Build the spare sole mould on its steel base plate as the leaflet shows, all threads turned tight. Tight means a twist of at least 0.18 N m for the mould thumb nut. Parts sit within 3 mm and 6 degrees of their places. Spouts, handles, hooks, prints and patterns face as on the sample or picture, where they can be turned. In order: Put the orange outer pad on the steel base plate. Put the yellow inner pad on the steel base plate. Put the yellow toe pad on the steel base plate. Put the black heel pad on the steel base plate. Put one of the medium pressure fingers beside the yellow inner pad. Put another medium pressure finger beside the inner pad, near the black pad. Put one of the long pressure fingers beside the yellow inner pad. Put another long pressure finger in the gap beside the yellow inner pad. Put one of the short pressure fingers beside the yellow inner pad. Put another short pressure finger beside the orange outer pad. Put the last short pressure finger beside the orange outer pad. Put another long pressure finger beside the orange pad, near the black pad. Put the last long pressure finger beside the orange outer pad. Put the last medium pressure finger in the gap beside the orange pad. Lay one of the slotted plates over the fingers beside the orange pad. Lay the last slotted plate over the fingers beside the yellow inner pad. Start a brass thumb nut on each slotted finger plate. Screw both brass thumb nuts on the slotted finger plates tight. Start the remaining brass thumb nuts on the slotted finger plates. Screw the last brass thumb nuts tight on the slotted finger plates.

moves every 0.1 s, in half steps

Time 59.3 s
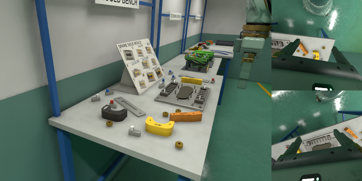C522 R626545458500600501445501416110e672495402 L583543382501600501445501417110e612494316

R500500500500500500460 L500500500500500500460
R501500502502500499460 L495502495499498502460
R504498507505498495464 L486506484499496504460
R511494522516492486500 L457514453498490514483
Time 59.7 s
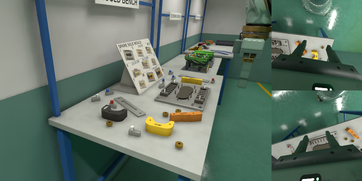C522 R627545459502600502446503416059e672495402 L582544380499600500446500416068e612494315

R520490541532486474500 L419526413497480526500
R527480560548478462500e511502512 L379526370495474540500e463506390
R534468570560472450500e518502516 L351514337495474553500e452494362
R536458571566468444500e521504514 L339490326497480562500e450478345
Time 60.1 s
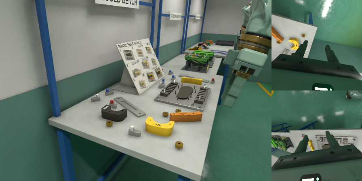C522 R632541470524591534464541416059e674495404 L559549356474596495463485409060e605495294

R536452564567466440500e524504509 L339464328499488568500e450456338
R531446552567466438500e529504506 L352436348502504567500
R524442540565464437500 L367414375505518564500
R513442527564462437500 L393408409505530555500
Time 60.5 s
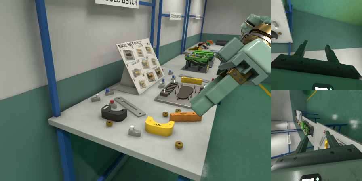C522 R638529482541541581517584449059e679496406 L525535321429571499472471409060e595483261

R504442514562462436500 L420410444505540547500
R495442503564460437500 L449424475505548535500
R484446491561460438500 L473444499504550522500
R473450478561460438500 L494468513505552512500
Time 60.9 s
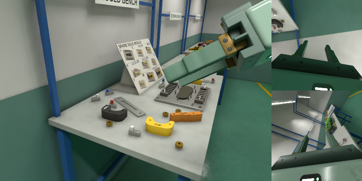C522 R636517482520485597563578499059e687497408 L516521317420553527450465421060e588464243

R463450469562458441500 L509490521504552501500
R456456458564456443500 L522514527504550493500
R448460450568456444500 L529530531505546489500
R442466442569456449500 L534544543506546485500
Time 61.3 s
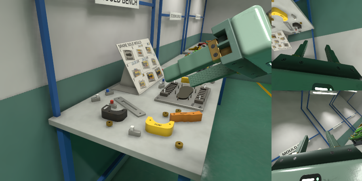C522 R626509472477443579579536550059e693496413 L520525322437555554424471442060e584455239

R439468437571456454500 L536552558508546486500
R439472431575454457500 L535550581509550490500
R441478429575454461500 L537540604507556498500
R445486428579456464500 L534522609501562511500
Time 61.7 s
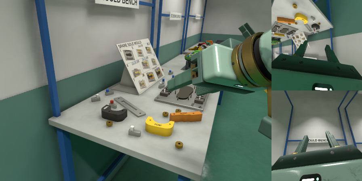C522 R613504457438427528560479577059e695493423 L527534340464554576407476473060e579460247

R451492430582456469500 L529508597496564520500
R458498434584456474500 L522500575490562526500
R465506438585456478500 L516496552484558533500e456488544
R472514444586458483500 L512496530481554536500
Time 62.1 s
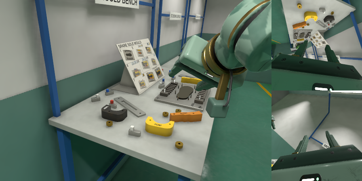C522 R605505443426441466529427562059e691487437 L532534355488556582412456517060e569461258

R480524453587458485500 L507500510477552537500
R489534466587456487500 L502504492475552537500
R498542479586456489500 L495510480473550538500
R505552491586454491500 L490514468471548537500
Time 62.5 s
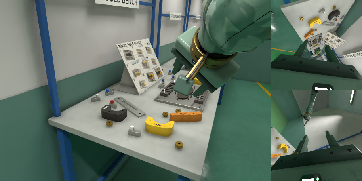C522 R604512437438478425510403521059e684477450 L532535353499567575435443550060e562455263

R511560505586454491500 L489516459468546539500
R516568517586454491500 L484522452468546539500
R521574529584452490500 L481524449468546539500
R522578539582450488500 L479528448467546536500
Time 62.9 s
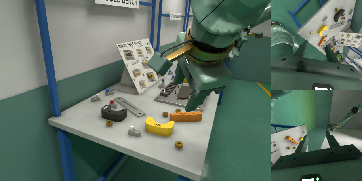C522 R608529441472539412508410457059e676467458 L528540342500583555479446582060e558448265

R521580552580448487500 L476528452467546536500
R519580559580446487500 L475530462467548536500
R516576567579444487500 L475532472469548537500
R508570569577442486500 L476534489471550536500
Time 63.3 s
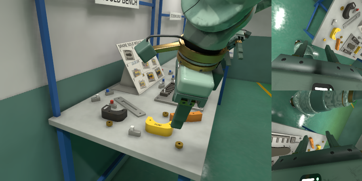C522 R612545454507582444526444421059e664460459 L523547335493593536522467592060e555446269

R496564567576440488500 L480536511473552536500
R479556559574438490500 L487538538476554533500
R464548548571434493500 L496540565481556532500
R450538531563438497500 L507538585486552527500
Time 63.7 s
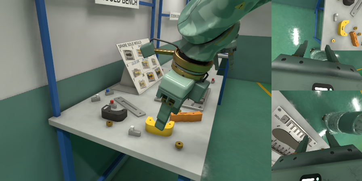C522 R607557466525597499561483423059e650459452 L520555344483595526562490578060e553450283

R442528513552446500500 L519534593492546523500e504528588
R452516499535460502500 L521524574495532517500
R471508494520476502500 L514510546497518510500
R487504494 L507504519499508504500
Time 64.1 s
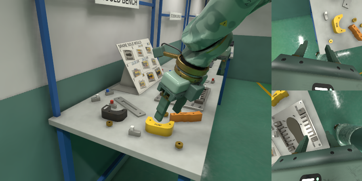C522 R598560467521594527579499438059e641461442 L523560358479594526577500563060e554455297

hold
R499500496500500500500
hold
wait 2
L502498499
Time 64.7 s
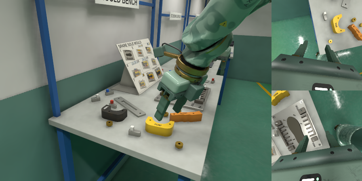C522 R598560467521594527579500439059e641462441 L523560358479594527578500563060e554455297

R502500499
hold
hold
hold
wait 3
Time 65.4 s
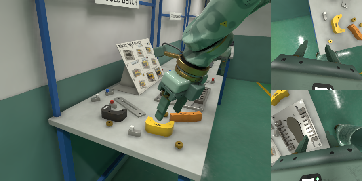C522 R598560467521594527579500439059e641462442 L524560358479594527578500563060e554455297

Re506500516 Le495502495
R502498501
R502498501e509502521 L502498499e494504492
Re508502517 Le494502492
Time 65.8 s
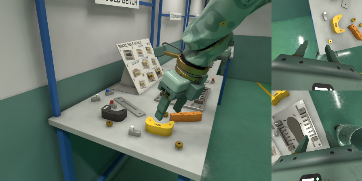C522 R598560466521594527579500439059e642462445 L524560358479594527578500563060e553455296

Re505504518 Le494506492
Re505502518 Le494506490
Re507504519 Le494508490
R500498500e507504521 Le493506490
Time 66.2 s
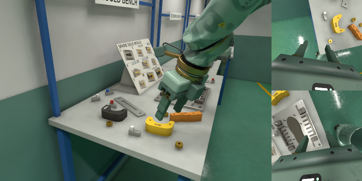C522 R598560466521594527579500439059e643463448 L524559358478594526578500563060e551457294

Re507506521 L500498500e493508490
Re507506521 L500498500e493510488
Re507506521 Le493510488
Re509508521 Le491510487
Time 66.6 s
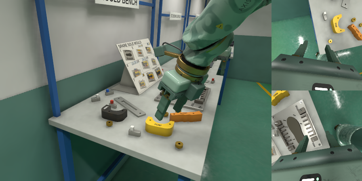C522 R598559466521594527579500439059e644464453 L524559358478594526578500563060e550459292

Re508510523 Le491510487
R502498501e509510521 Le492512485
Re507510521 Le494514486
R500498500500500500500e507510521 Le494514486
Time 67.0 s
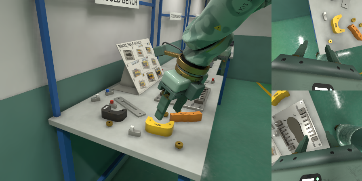C522 R598559467521594527579500439059e646466457 L524559358478594526578500563060e548461289

Re507512521 Le492516485
R502498501e507514521 Le492516485
Re507514519 Le494516486
Re506514516 Le494516486
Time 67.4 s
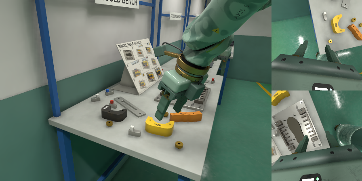C522 R598559467521594527579500439059e647469462 L524559358478594526578500563060e546465286

Re504514516 L502498501e494518486
Re506516516 Le494520484
Re506516516 L500498500e496520486
Re504516514 Le496520486
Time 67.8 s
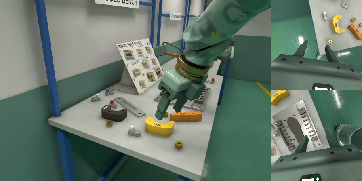C522 R598559467521594527579500439059e648472465 L524559358479594526578500563060e545469283

Re504514514 Le495518488
Re504514514 Le495520488
Re504516514 Le496522486
Re504518514 Le497522487
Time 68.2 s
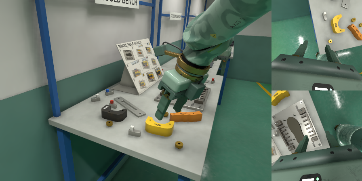C522 R598559466521594527579500439059e649475468 L524559358479594526578500563060e544473280

Re505518512 Le497522489
Re503516511 Le497522489
Re503516511 Le497524489
Re503518511 Le497524489
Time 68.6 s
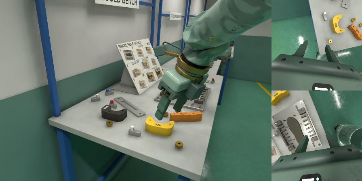C522 R598559466521594527579500439059e650479470 L524559358479594526578500563060e544478277

Re505518512 Le497524489
R502498501e503518511 Le497526489
Re503518511 Le497528489
Re504520509 Le497528489
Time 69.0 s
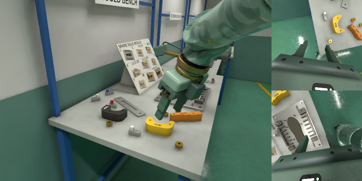C522 R598559467521594527579500439059e651483473 L524559358479594526578500563060e543483275

Re502518509 Le498526491
Re502516509 Le498522493
Re502518509 Le498526493
R502502501e502518509 Le498526493
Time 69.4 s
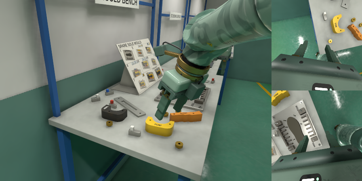C522 R598559466521594527579500439059e652487475 L524559358479594526578500563060e543489273

Re502518509 Le498526493
Re502520509 L502500499e496530493
Re500520508 Le496532493
Re500520506 Le495528495
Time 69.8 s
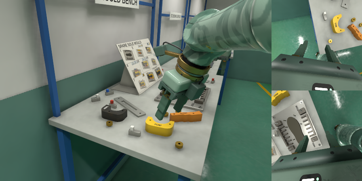C522 R598560467521594527579500439059e652491477 L524559358479594526578500563060e542495272

Re500518506 L500500500e497524497
Re501514504 Le496520499
Re499514504 Le497520497
Re499512504 Le497520497
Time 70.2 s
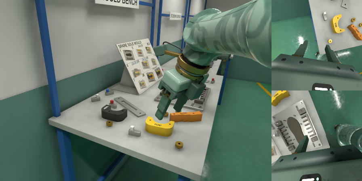C522 R598559467521594527579500439059e653494478 L524559358479594526578500563060e541499271

Re499514504 L500502500e496520499
Re499512504 Le496518499
Re499510502 L502500501e496516499
R502502499e499510502 Le496514499
